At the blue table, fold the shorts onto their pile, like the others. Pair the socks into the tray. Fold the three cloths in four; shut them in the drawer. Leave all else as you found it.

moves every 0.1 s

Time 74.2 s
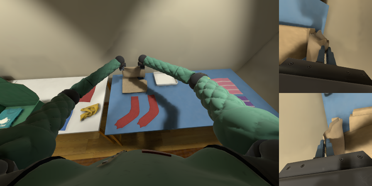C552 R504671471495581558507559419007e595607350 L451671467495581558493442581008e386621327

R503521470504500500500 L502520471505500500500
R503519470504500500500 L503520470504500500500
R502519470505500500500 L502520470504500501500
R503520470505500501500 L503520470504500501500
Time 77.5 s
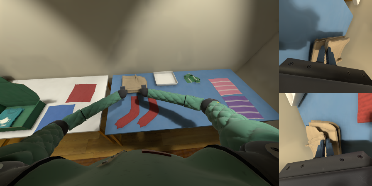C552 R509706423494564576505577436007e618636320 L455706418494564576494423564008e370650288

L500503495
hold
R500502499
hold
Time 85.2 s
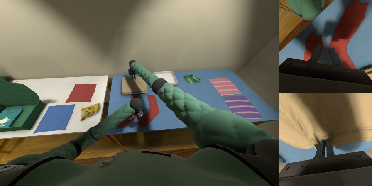C552 R481705465499600509400500492009e535617348 L493695330500600500429500571034e392672263

R503499496500500500497
R502497496500500500497
R502498496500500500497
R501498496
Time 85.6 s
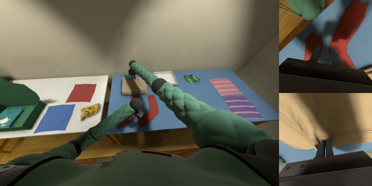C552 R481706465500600508400500492005e534617349 L493695331500600500429500571034e392672263

hold
R502497496500500500507
hold
hold
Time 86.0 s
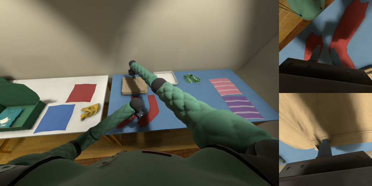C552 R481706465500600508400501492000e533616349 L493695331500600500429500571034e392672263

hold
hold
hold
R502500496
R502502495
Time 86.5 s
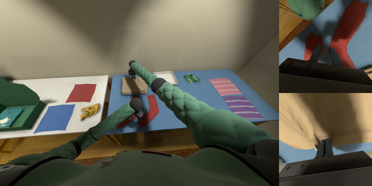C552 R481706465500600508400501492004e533616349 L493695331500600500429500571034e392672263

R502503495
R502504495
R503504495
R503504495
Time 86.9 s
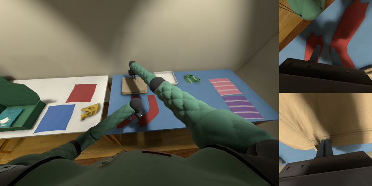C552 R481707466500600508400501491004e530614350 L493695331500600500429500571034e391672264

hold
hold
R504502495500500501507
R505500495501500501514
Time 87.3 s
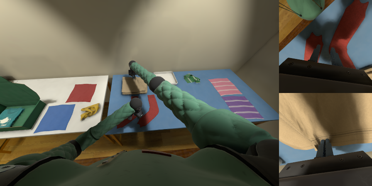C552 R481706466500600508400500491004e530614350 L493695331500600500429500571034e392672264

R507500496
R508501496500501500507
R508501496
R507501496500500500508
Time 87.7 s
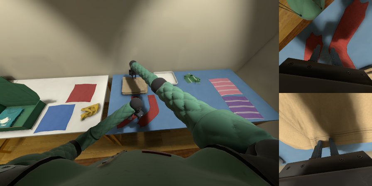C552 R482706466499600508400500492023e533616349 L493695331500600500429500571034e392672264

R508501496
R508501495500500500507
R509501496
R508501496500500500507
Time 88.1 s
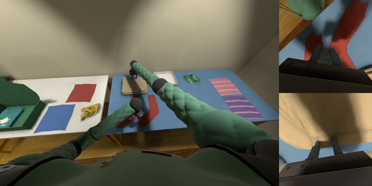C552 R484706466499600508400500491037e535617349 L493695331500600500429500571034e392672264

R509501496
R507501496
hold
R505501496
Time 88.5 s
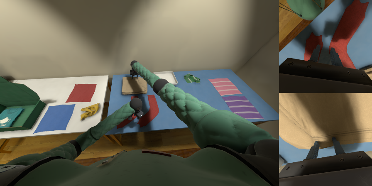C552 R485706466499600508400499491044e537618349 L493695331500600500429500571034e392672264

hold
R505501497
hold
hold
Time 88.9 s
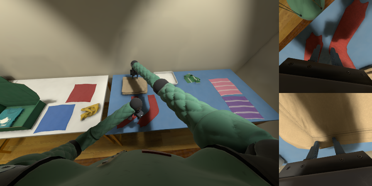C552 R485706466498600508400499491044e537618349 L493695331500600500429500571034e392672264

R505496496502501499500
R505491495503501499500
R506486494503500500500
R506480492504500500500e519506499
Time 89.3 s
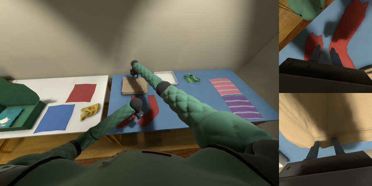C552 R486704464499599511400500492044e544623346 L493695331500600500429500571034e392672263

R508478490505500500500
R509480488504500501500
R510483486503500501500
R510485486503500500500
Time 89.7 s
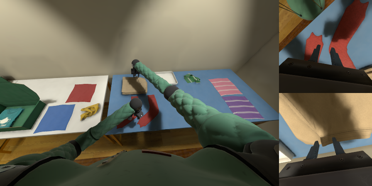C552 R489696460499598517400500492044e558630343 L493695331500600500429500571034e391672263

R509488489503500500500
R507491491502500500500
R503495495
hold
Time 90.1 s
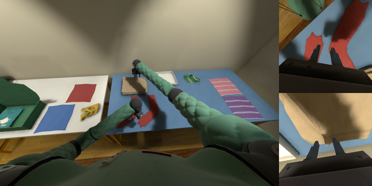C552 R492692456499598521400501492044e565633340 L493695331500600500429500571034e391672263

R501498499
hold
hold
hold
R506498491 L503501498
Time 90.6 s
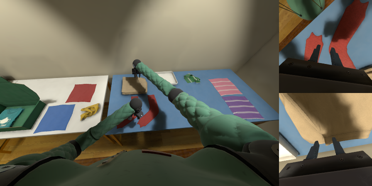C552 R492692456499598520400501492044e565633340 L493695331500600500429500571034e391672263

R513498481499500500496 L505503497500501500500
R521499471497500500500 L508506495500502500500
R525499465496500500494 L510507495500503500500
R528499462496500500500 L511508495500503500500
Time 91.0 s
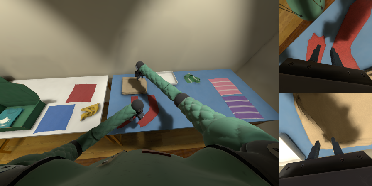C552 R501692443499599516400501492038e576639334 L496698329500600500432500573034e392673263

R528499461496500500497 L511508495500502500500
R528499461496500500500e532511482 L511509494500502500500
R527499461496500500500e531508482 L510509494500503500500
R528499461496500499500 L509509495500503500500
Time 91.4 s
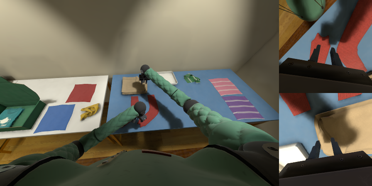C552 R513692427499599511400500492035e592645325 L500702327500600500435500576034e395674263

R526501461496500500497 L509509495500502500500
R525507462495500500500 L508510495501502500500
R524514464495500499500 L506510496501502500500
R522520466496500499500 L504511497
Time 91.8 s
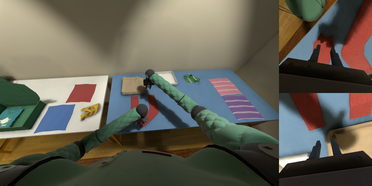C552 R524697412500600505400500492032e604650314 L503707326500600500437499577034e396674263

R521525468496500500500 L503513498
R518530471496500500500 L501514498
R514532477497500499500 L499513499
R508529486 L499510499
